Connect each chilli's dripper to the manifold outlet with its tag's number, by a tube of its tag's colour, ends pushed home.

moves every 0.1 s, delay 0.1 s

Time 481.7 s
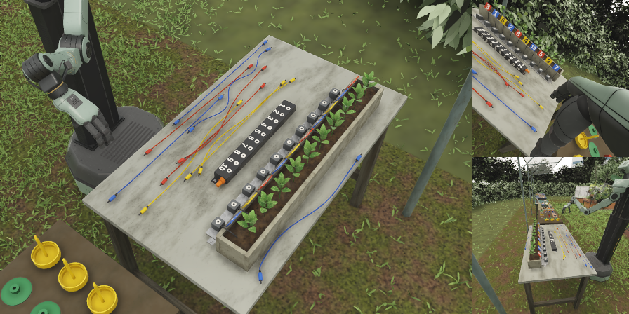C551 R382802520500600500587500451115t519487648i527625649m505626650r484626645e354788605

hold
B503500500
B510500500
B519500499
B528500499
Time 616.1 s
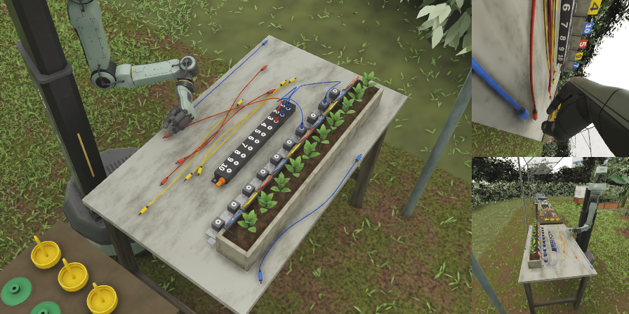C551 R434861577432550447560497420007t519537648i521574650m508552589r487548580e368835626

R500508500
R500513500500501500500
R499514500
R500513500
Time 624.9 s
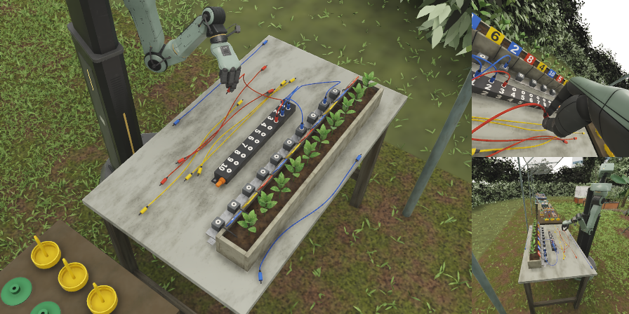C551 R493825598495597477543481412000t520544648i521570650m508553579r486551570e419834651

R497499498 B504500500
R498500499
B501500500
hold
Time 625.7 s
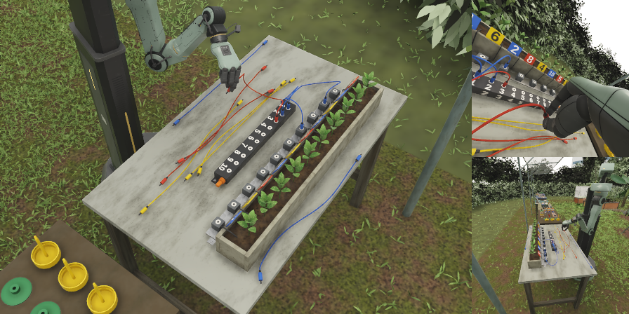C551 R493825598495597477543481412000t519544648i521570650m508553579r486551570e420834652

R517500505504502495500
R535499511508504490500
R544499514509506491500i501494498
R546500515510507493500t502507498i501493498m500500499r500500499
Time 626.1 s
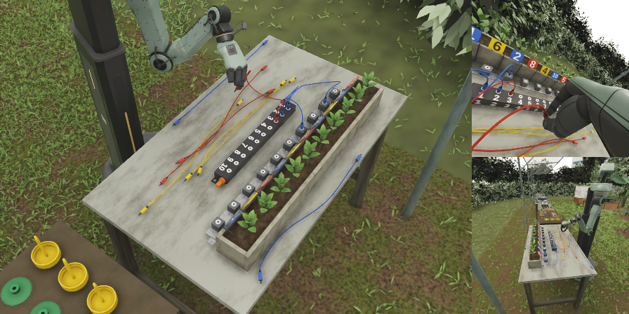C551 R509825604505599488535487407000t519544648i521570650m508553579r486551570e429833650

R546499516509507494500t502508498i501492498m500500498r500500498
R546499516508508495500t502510497i501491497m500501498
R546499516507508495500t502511497i502489497r500501498
R545499516506508495500t502512496i502488496
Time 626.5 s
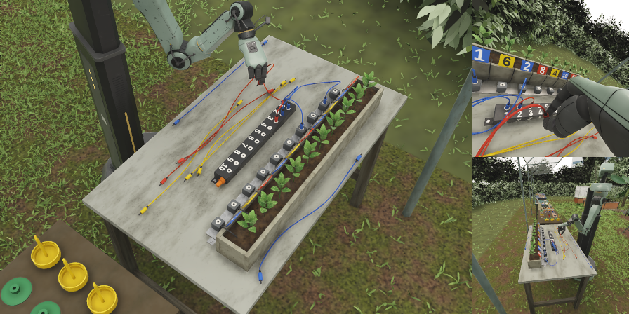C551 R527825610511599497524495403000t519545648i521570650m509554577r486551568e447828649

R545500517505508494500m500500499
R546500517505508494500t502511496
R546499517504508495500
R545499517502508495500
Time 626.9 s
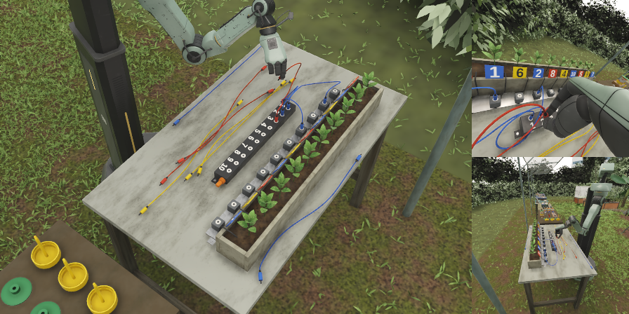C551 R548825618518598503511501401000t519545648i522570650m509554576r486552567e462821651

R545500517501508492500
R545500518501507490500
R544500518501506489500
R544500517501505488500
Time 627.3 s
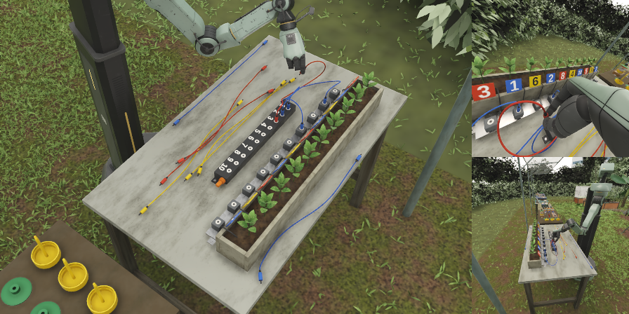C551 R572825627532595501499502400000t519545648i521570650m509554576r486552567e473814655

R544501517500505487500
R543502517500505487500
R539505516500505488500
R533508513499504490500
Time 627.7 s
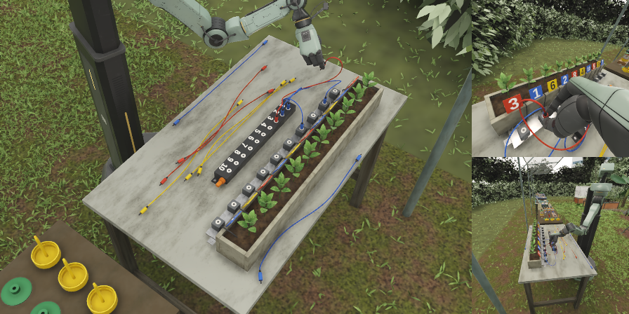C551 R589826633547588498492503400000t519545648i521570650m509554576r486552567e481807659

R521513509499503493500
R511516505500502495500
R504511501
R500504500500500498500t502507498i501493498
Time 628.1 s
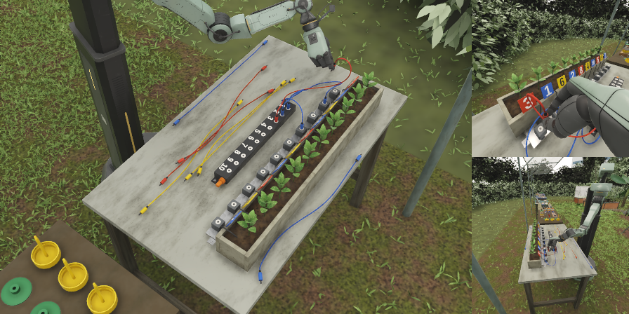C551 R596831636553585496488503401000t519545648i521570650m509554576r486552567e482805661

Rt502506498i501494498
Rt501504499i500496499m500500501r500499501
Ri501495499
R501501499m500499502r500499502
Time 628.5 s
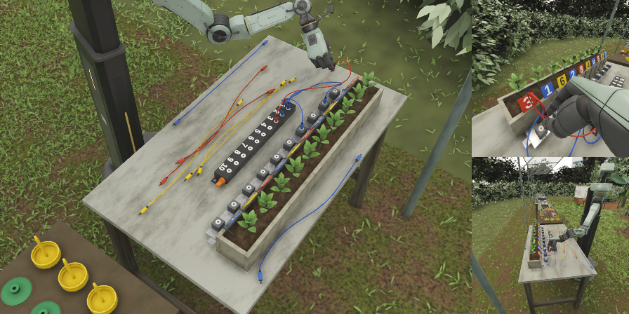C551 R595831636554584496488503401000t520544648i521570651m509554576r486551568e482806661

R508506495500500498500
R514514492499500495500
R512524494499500492500t501506498
R505531497499500492500t501507498i501493498
